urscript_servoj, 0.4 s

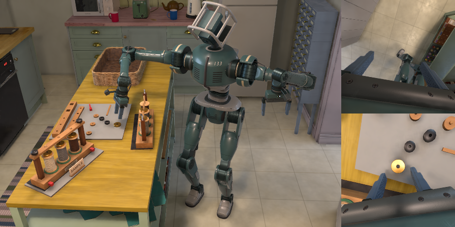R joints 106 72 -113 104 -101 76 70, 467 -414 82, 20 -15 -97, -58 -81 1, 57. L joints 114 97 -87 120 -79 115 -126, 288 441 219, 0 1 -100, 48 -87 -1, 110. Torso joints 410. Base. Camera 1911 735 1179, -75 -41 -52, -47 88 -3
servoj([1.8456, 1.2589, -1.9711, 1.8214, -1.7686, 1.3253, 1.2131]) # right
rq_move(123) # right
servoj([1.9931, 1.6878, -1.5236, 2.0935, -1.3800, 1.9989, -2.1915]) # left
rq_move(0) # left
set_torso([0.410])
set_base([0.000, 0.000, 0.0000])

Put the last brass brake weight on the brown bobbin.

servoj([1.8211, 1.2476, -1.9779, 1.8111, -1.7834, 1.3003, 1.2270]) # right
servoj([1.9933, 1.6861, -1.5236, 2.0926, -1.3799, 1.9992, -2.1910]) # left
